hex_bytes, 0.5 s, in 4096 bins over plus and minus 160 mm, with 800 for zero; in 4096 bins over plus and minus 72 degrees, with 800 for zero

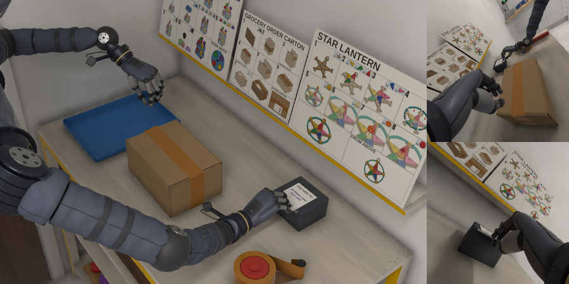R 189 1089 1094, 67 57 47, 46 -82 33, 1, tips 15 37 125, 21 52 126, 4 53 126, -12 50 122, -28 51 110. L -192 934 1370, 22 96 -14, -82 26 51, 10, tips 15 -34 124, 21 -59 126, 4 -60 125, -12 -60 122, -27 -62 109. Base. Camera 1993, 0 62 78, 100 0 0

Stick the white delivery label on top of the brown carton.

800800800800800800FFF83094B72B7E473E78E8087957C48097CA7DC800800800800800800800800800E3F800800800800800800800800800800800800800800800800800800
